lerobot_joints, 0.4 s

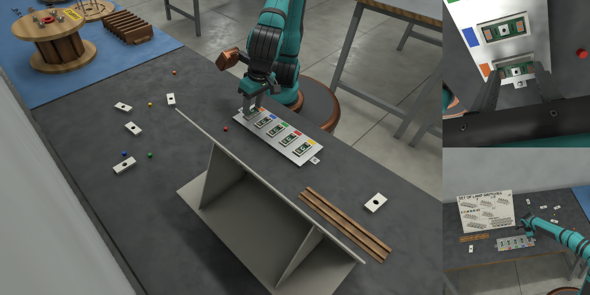R joints -38 0 112 -6 68 121, 524 329 45, 5 -8 -100, 99 15 4, 47. Base. Camera 987 883 636, -35 -57 -74, -84 54 -1
{"j1.pos": -37.5, "j2.pos": -0.3, "j3.pos": 112.5, "j4.pos": -5.8, "j5.pos": 68.3, "j6.pos": 121.2, "grip.pos": 43, "forward.pos": 0.0, "left.pos": 0.0, "turn_left.pos": 0.0}

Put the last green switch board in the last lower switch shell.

{"j1.pos": -37.6, "j2.pos": 0.0, "j3.pos": 113.1, "j4.pos": -5.8, "j5.pos": 67.5, "j6.pos": 121.3, "grip.pos": 38, "forward.pos": 0.0, "left.pos": 0.0, "turn_left.pos": 0.0}
